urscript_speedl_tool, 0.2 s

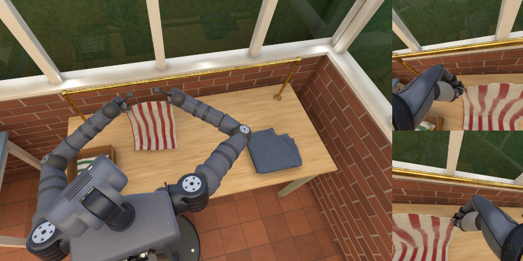R -116 959 724, -37 93 6, 19 1 98, 0, tips 13 40 125, 21 48 125, 4 50 126, -12 47 122, -27 49 110. L -329 959 675, 30 93 22, 60 0 -80, 0, tips 16 -42 124, 24 -50 126, 4 -48 126, -12 -47 121, -28 -49 109. Base. Camera 1273, 3 87 50, 100 -3 0

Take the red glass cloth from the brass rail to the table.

speedl(in_tool([-0.050, -0.095, 0.014, -0.03, 0.02, 0.00]), a=5) # right
rq_move(253) # right
set_thumb([0.000, 0.000, 0.000]) # right
set_index([0.000, 0.000, 0.000]) # right
set_middle([0.000, 0.000, 0.000]) # right
set_ring([0.000, 0.000, 0.000]) # right
set_little([0.000, 0.000, 0.000]) # right
speedl(in_tool([-0.052, 0.096, 0.011, 0.00, 0.00, 0.00]), a=5) # left
rq_move(254) # left
set_thumb([0.000, 0.000, 0.000]) # left
set_index([0.000, 0.000, 0.000]) # left
set_middle([0.000, 0.000, 0.000]) # left
set_ring([0.000, 0.000, 0.000]) # left
set_little([0.000, 0.000, 0.000]) # left
set_base([0.000, 0.000, 0.00])
